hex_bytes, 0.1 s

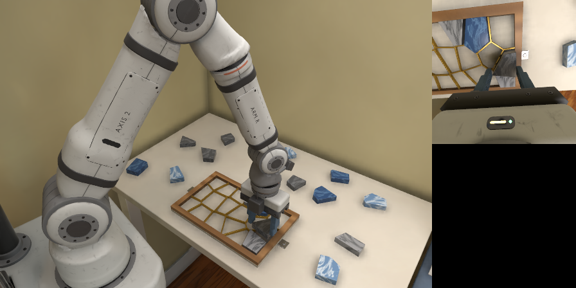R 101 674 604, 0 100 0, 76 0 -65, 55. Camera 729, -1 57 82, 100 3 0

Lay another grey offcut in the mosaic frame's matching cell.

7FE8008178007FE81296E
